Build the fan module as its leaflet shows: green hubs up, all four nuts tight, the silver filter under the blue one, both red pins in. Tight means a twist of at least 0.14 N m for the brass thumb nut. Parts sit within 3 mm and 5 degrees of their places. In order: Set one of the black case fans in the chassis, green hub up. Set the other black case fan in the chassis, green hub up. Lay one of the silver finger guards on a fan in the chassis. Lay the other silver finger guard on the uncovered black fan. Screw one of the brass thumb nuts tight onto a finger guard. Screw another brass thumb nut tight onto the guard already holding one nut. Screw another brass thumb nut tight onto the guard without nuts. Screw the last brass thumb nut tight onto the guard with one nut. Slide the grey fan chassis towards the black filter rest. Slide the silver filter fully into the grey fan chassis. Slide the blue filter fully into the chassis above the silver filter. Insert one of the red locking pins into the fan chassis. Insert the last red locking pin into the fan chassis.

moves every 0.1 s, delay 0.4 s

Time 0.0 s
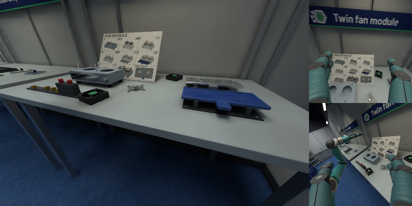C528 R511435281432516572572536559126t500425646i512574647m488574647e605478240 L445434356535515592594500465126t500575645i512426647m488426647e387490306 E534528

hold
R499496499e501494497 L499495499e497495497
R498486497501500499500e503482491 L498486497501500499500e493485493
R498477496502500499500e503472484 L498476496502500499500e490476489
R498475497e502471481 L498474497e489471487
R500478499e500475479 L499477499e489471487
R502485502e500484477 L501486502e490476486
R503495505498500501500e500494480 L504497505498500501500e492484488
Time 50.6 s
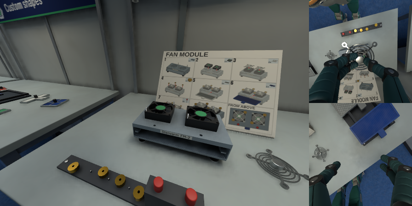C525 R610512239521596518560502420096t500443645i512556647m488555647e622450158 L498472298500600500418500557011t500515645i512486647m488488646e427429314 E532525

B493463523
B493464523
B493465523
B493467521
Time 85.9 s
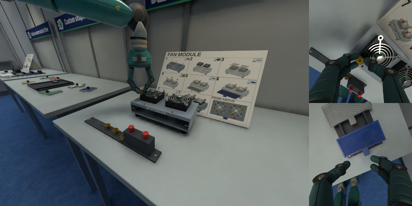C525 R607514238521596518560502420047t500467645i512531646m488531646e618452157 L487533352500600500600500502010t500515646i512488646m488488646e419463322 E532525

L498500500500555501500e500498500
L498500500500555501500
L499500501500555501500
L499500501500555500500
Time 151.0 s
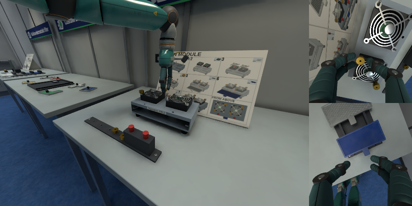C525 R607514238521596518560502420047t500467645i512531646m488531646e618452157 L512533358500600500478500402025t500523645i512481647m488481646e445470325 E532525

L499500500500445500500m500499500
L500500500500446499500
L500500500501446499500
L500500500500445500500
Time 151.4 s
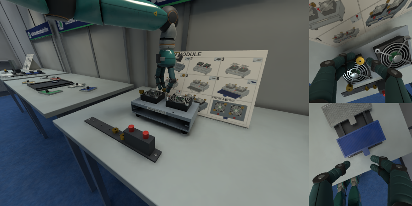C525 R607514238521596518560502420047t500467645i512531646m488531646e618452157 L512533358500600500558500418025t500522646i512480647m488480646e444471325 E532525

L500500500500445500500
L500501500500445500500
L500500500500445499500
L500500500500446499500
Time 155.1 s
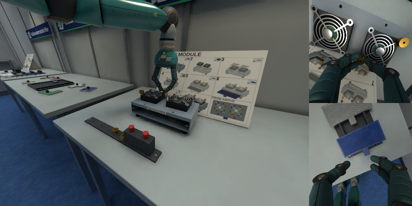C525 R607514238521596518560502420047t500467645i512531646m488531646e618452157 L512533357500600500407500536010t500517645i512490646m488488646e444472325 E532525

L501499500500553500500
L501499500500552501500t500479490i500516493m500516493
L501499500500552500500t500484493i500512495m500512495
L501499500500553500500
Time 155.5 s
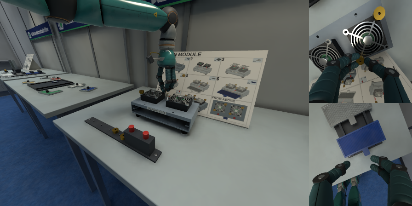C525 R607514238521596518560502420047t500467645i512531646m488531646e618452157 L511533358500600500460500592009t500516645i512491646m488489646e445472325 E532525

L501499500501553500500i500513494
L501499499501552500500
L500499500500552500500t500483493i500515494m500513495
L500499500500552501500t500480491i500516493m500514494
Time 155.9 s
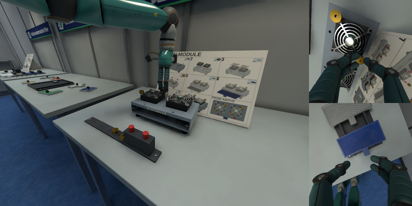C525 R607514238521596518560502420047t500467645i512531646m488531646e618452157 L512533358500600500537500593009t500516645i512490646m488489646e445472325 E532525

L500499500500553501500t500484493i500514494m500512495
L500500500500553500500
L500500500500552500500
L500499500500552500500
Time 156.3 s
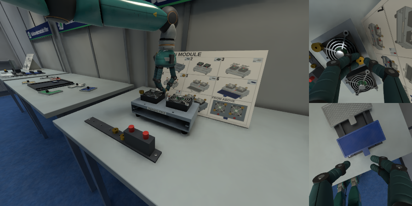C525 R607514238521596518560502420047t500467645i512531646m488531646e618452157 L512533358500600500592500539009t500516645i512490647m488489646e444471325 E532525

L500499500500551501500
L500499500500542501500
L500499500500533500500
L500500500500529500500t500482492i500516493m500513495
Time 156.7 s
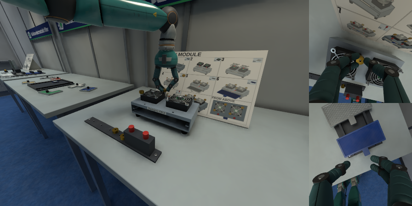C525 R607514238521596518560502420047t500467645i512531646m488531646e618452157 L512533358500600500593500463009t500516645i512490647m488490646e444471325 E532525

L500500500500528500500t500479490i500518491m500514493
L500499500500528500500t500477488i500520490m500515492
L501499500500528500500t500477489
L501499500500528500500m500515493
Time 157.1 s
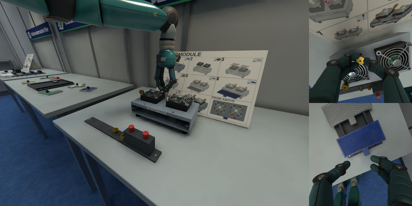C525 R607514238521596518560502420047t500467645i512531646m488531646e618452157 L512533358500600500556500417008t500516645i512490647m488490646e444471325 E532525

L501499500500528500500
L501499500500528500500
L501499500500528501500
L501499500500528501500
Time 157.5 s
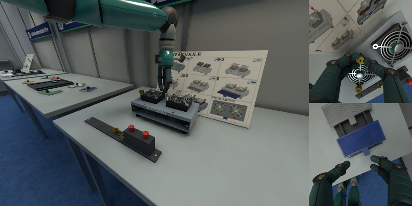C525 R607514238521596518560502420047t500467645i512531646m488531646e618452157 L512533358501600500517500402008t500515645i512490647m488491645e444471325 E532525

L501499500500528500500
L501499500500528500500
L501499500500527500500
L501499500500520500500
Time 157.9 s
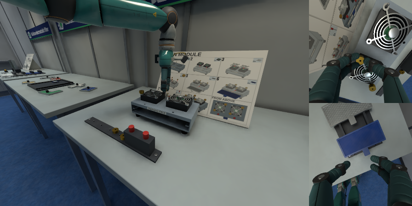C525 R607514238521596518560502420047t500467645i512531646m488531646e618452157 L512533358500600500476500403008t500515645i512490647m488491646e444471325 E532525

L501499500500514500500
L500500500500499500500
hold
hold
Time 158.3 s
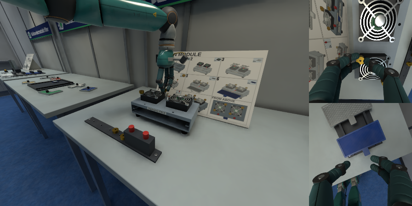C525 R607514238521596518560502420047t500467645i512531646m488531646e618452157 L512533358500600500441500419008t500516645i512490647m488492645e444471325 E532525

L500500500500501500500
hold
Lt500479490i500519490m500512494
Lt500490497i500509497m500505498
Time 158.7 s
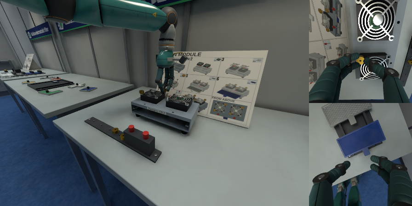C525 R607514238521596518560502420047t500467645i512531646m488531646e618452157 L511533358501600500440500420008t500515645i512490647m488492645e444471325 E532525

Lt500501500i500499500m500499500
Lt500502500i500498500m500498500
Lt500503500i500498500m500497500
Lt500503500i500497500m500496500
Lt500507499i500490499m500489500
